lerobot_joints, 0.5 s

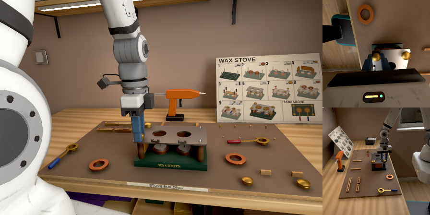R joints -3 19 135 0 26 -97, 420 22 103, -1 0 -100, 98 18 0, 24. Torso joints 587. Base. Camera -13 -204 329, 90 33 -30, 32 -94 -6
{"j1.pos": -3.5, "j2.pos": 19.0, "j3.pos": 135.1, "j4.pos": 0.2, "j5.pos": 26.2, "j6.pos": -97.0, "grip.pos": 22, "t1.pos": 586.7, "forward.pos": 0.0, "left.pos": 0.0, "turn_left.pos": 0.0}

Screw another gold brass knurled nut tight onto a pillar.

{"j1.pos": -3.5, "j2.pos": 19.1, "j3.pos": 135.0, "j4.pos": 0.2, "j5.pos": 26.2, "j6.pos": -29.9, "grip.pos": 0, "t1.pos": 586.7, "forward.pos": -0.1, "left.pos": 0.0, "turn_left.pos": 0.0}
